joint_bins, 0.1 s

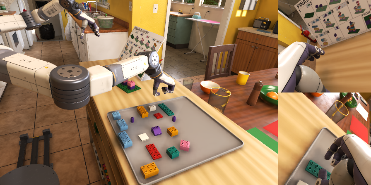R joints 72 68 -71 75 67 -56 28, 634 -539 71, 0 0 -100, 95 -30 0, 11, tips 18 29 106, 18 66 108, 6 44 74, -10 40 66, -21 39 60. L joints 90 18 -66 88 55 -97 60, 624 32 248, 0 0 -100, -100 0 0, 96, tips 15 12 123, 21 -106 124, 4 -106 125, -13 -107 122, -28 -104 102. Torso joints 705. Camera 29 -944 495, 64 59 -50, 69 -72 4

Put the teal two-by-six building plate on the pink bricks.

123 127 131 123 128 132 126 30 128 128 128 128 128 128 128 128 128 128 128 128 128 128 128 128 128 128 129 128 128 128 255 128 128 128 128 128 128 128 128 128 128 128 128 128 128 128 129
